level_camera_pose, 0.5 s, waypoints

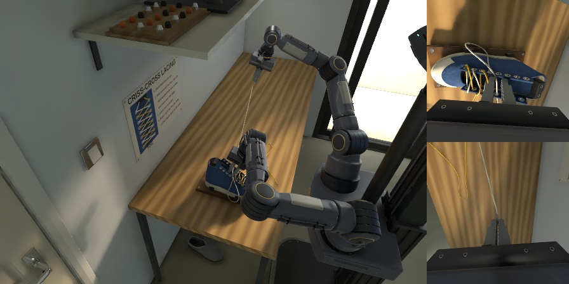R 210 653 1240, -21 97 9, -92 -23 32, 2. L 89 899 852, -34 93 13, -87 -36 33, 13. Base. Camera 1047, 0 65 76, 100 0 0
R552663560479597509408477532002 L522725463466593513413464533013 B500500500

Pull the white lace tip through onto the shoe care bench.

R567635599466571562417446516004 L523724463466593513413464533013
